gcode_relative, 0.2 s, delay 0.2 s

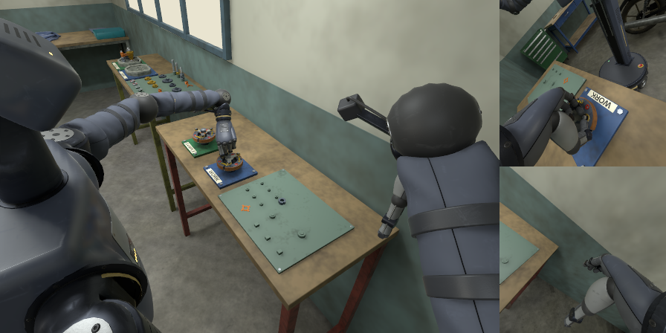R 503 -277 356, 0 0 -100, 100 0 0, 96, tips 15 -12 123, 21 106 124, 4 106 125, -13 107 122, -28 104 102. L 541 416 59, 1 0 -100, 43 90 0, 2, tips 19 -34 105, 19 -57 106, 6 -45 62, -10 -43 56, -22 -42 51. Base. Camera 131 -389 672, 45 67 -60, 83 -56 0

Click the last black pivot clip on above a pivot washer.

T2 G91 G1 X-0.1 Y0.1 Z5.2 A0.0 B0.0 C0.0 S0.0
